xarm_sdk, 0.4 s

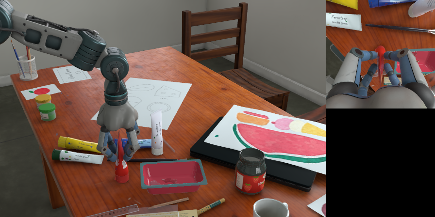R 81 -503 94, 0 0 -100, -94 -34 0, 32, tips 0 -26 157, 24 0 157, 0 25 157, -26 0 156. Camera -757 -203 686, 79 -41 -46, -47 -88 -1
arm.set_servo_cartesian([81.5, -502.8, 94.0, 180.0, 0.2, -70.4])
arm.set_gripper_position(170)
arm.move_thumb(0.0, -26.0, 156.8)
arm.move_index(24.4, 0.0, 156.6)
arm.move_middle(0.0, 25.0, 156.8)
arm.move_ring(-26.2, 0.0, 156.4)

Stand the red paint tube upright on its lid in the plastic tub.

arm.set_servo_cartesian([81.6, -503.0, 93.6, 180.0, 0.2, -70.4])
arm.set_gripper_position(79)
arm.move_thumb(0.0, -19.5, 153.3)
arm.move_index(12.6, 0.0, 151.3)
arm.move_middle(0.0, 12.6, 151.0)
arm.move_ring(-13.8, 0.0, 151.0)
